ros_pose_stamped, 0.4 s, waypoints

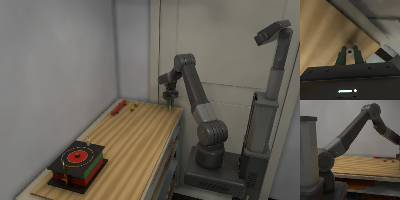R 407 -536 44, 0 0 -100, -74 -67 0, 19. Base. Camera 36 1104 896, 28 -86 -43, -95 -31 0
pose: {position: {x: 0.4070, y: -0.5365, z: 0.0439}, orientation: {x: -0.913, y: 0.407, z: -0.001, w: 0.001}}
gripper: {position: 0.0188}
base: {forward: 0.0000, left: 0.0000, turn_left: 0.000}

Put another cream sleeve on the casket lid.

pose: {position: {x: 0.4436, y: -0.4142, z: 0.1362}, orientation: {x: -0.949, y: 0.315, z: 0.000, w: 0.002}}
gripper: {position: 0.0000}
